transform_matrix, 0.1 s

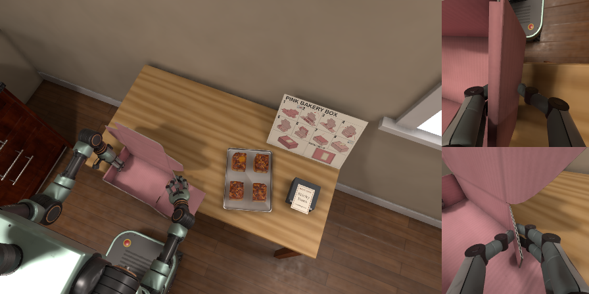R 492 -135 860, 67 52 -53, 61 -79 0, 0, tips 0 -8 144, 12 5 146, -12 6 146. L 452 154 832, -12 -28 -95, 4 96 -28, 4, tips 0 11 143, 12 -10 145, -12 -10 145. Base. Camera 213 -458 2208, 35 14 -93, 38 -93 1
right matrix: 0.419 0.611 0.671 0.492 0.321 -0.791 0.520 -0.135 0.849 -0.003 -0.528 0.860; gripper: 0.000; thumb: 0.000 -0.008 0.144; index: 0.012 0.005 0.146; middle: -0.012 0.006 0.146
left matrix: -0.992 0.042 -0.119 0.452 0.074 0.958 -0.276 0.154 0.102 -0.282 -0.954 0.832; gripper: 0.004; thumb: 0.000 0.011 0.143; index: 0.012 -0.010 0.145; middle: -0.012 -0.010 0.145
base: 0.000 0.000 0.000

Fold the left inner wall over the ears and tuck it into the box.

right matrix: 0.397 0.663 0.635 0.505 0.350 -0.749 0.563 -0.158 0.848 0.000 -0.529 0.857; thumb: 0.000 0.009 0.135; index: 0.012 -0.012 0.136; middle: -0.012 -0.011 0.137
left matrix: -0.995 -0.020 -0.103 0.446 0.011 0.959 -0.285 0.127 0.104 -0.284 -0.953 0.828; gripper: 0.000; thumb: 0.000 -0.012 0.130; index: 0.012 0.007 0.137; middle: -0.012 0.005 0.139
